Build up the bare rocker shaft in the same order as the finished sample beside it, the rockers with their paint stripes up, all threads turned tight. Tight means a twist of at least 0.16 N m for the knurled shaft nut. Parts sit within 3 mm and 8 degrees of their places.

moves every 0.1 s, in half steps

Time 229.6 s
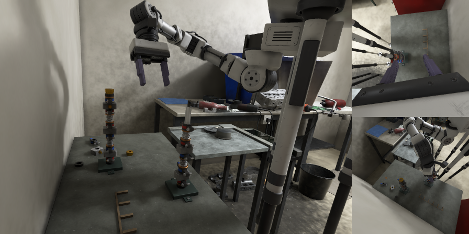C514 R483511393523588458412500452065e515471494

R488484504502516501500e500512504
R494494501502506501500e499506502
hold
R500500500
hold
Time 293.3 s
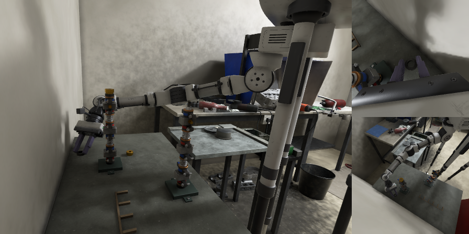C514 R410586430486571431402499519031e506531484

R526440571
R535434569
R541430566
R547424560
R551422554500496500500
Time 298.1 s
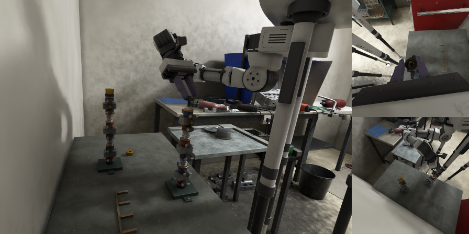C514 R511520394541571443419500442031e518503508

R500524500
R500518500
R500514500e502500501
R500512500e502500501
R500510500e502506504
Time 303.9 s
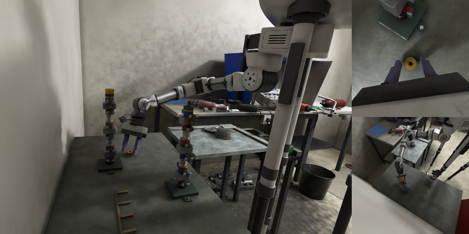C514 R452598455484593466409500541050e535521521

hold
R500500500500498500460
R499500502500498500460
R500500500500500500460
hold
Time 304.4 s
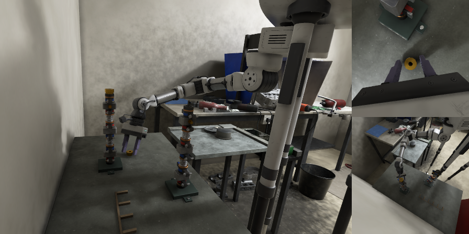C514 R452598455484593466409500541041e535521521

hold
R499500502500500500466
hold
hold
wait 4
R500474500
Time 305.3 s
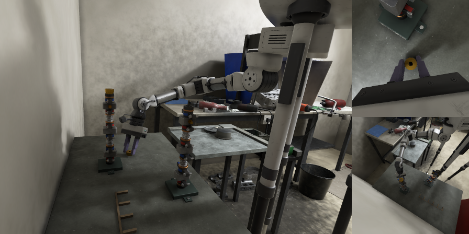C514 R452598455484593466409500541031e535521521

R502450501
R506442509500496500500
R517446518500492500500
R539452532500486500500
R561462543500480500500
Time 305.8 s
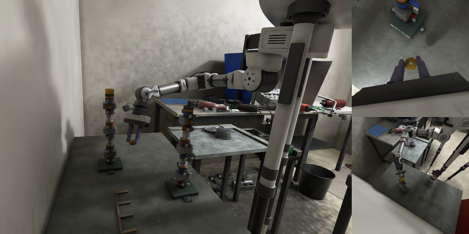C514 R456585459486593466407499536031e540514525

R569478536501478498500
R566496523499478497500
R553520502498480499500
R538538488500486500500
R518554486501490498500
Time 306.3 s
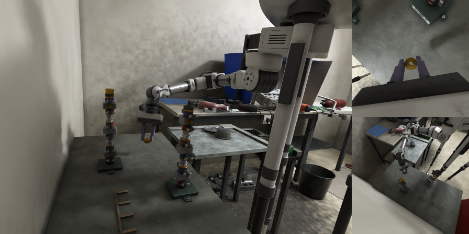C514 R472586463493593464402500519031e551514530

R506562490
R500556496500498500500
R500542500
R502522501
hold
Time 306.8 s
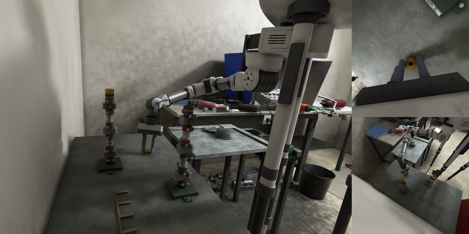C514 R473598461494593464401500516031e549520529

hold
R500502500500500500519
hold
hold
hold
hold
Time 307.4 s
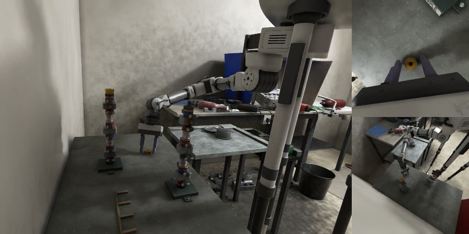C514 R473599461494593464401500516050e549520529

hold
R499494502506500499500e498498499
R500486504515500498500e482476496
R500482504524500496500e468460491
R501482506529500495500e456450487
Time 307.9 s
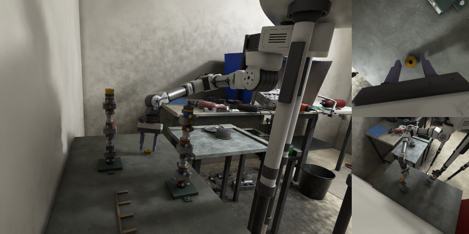C514 R473596462496597476401500516050e546516528

R500484507531500496500
R501484506531500496500
R502484504527500495500
R502486501521500497500
R500492500513500499500
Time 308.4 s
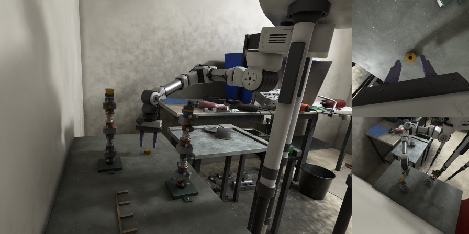C514 R473592463500600499401500516050e535505523

R498496499506500499500
hold
R500500500
hold
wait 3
R500510500
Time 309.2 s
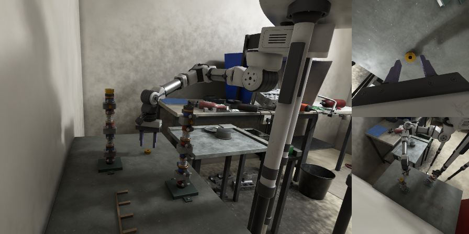C514 R473592463500600500401500516050e534504522

R501520498
R501526498
R500526500
R500524500
R500518500
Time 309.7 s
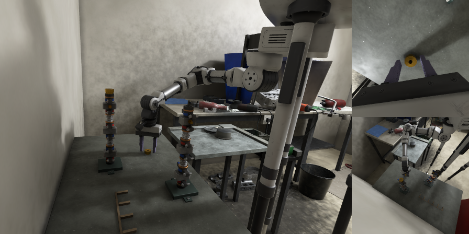C514 R473598463500600500401500516050e533507521

R500510500
R500504500
hold
R500500500502500501460
R500500500502500501460
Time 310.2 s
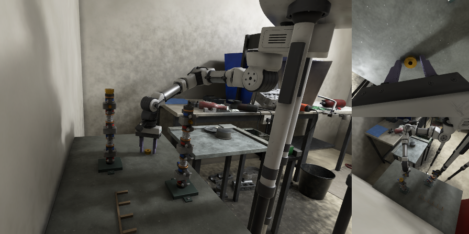C514 R473599463500600501401500516050e533508521

R500500500500500500460
hold
R500500500500500500464
hold
hold
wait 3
